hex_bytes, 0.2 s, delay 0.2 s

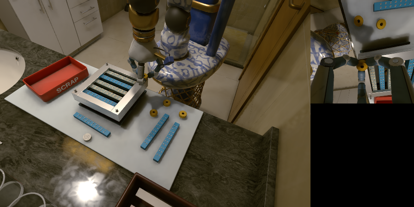R -22 398 442, 0 100 -1, -93 -1 -36, 22, tips 0 -19 132, 16 9 132, -18 8 133. Camera 481, 3 77 64, 100 -4 0

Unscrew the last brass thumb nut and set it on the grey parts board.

8008008007ED7FA283F39800800800800800800800800800
